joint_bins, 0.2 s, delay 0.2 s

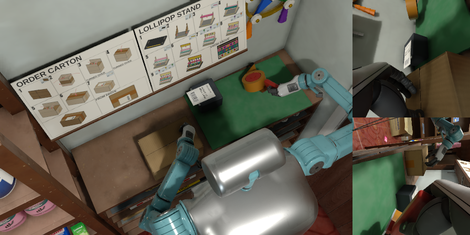R joints -15 74 5 93 128 -52 -132, 422 -437 162, 66 6 -75, -6 100 3, 16, tips 14 31 124, 19 61 125, 6 63 126. L joints 20 13 -51 119 -7 -78 -3, 421 29 129, 42 27 -87, -64 76 -8, 32, tips 13 -25 124, 21 -70 125, 4 -73 126. Torso joints 420. Base. Camera -167 264 1648, 40 -15 -90, -45 -89 -5

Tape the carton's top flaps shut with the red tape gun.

172 134 96 126 119 111 168 2 128 128 128 128 128 128 128 128 128 128 128 128 127 128 129 128 94 128 128 128 128 128 128 128 128 128 129 128 128 128
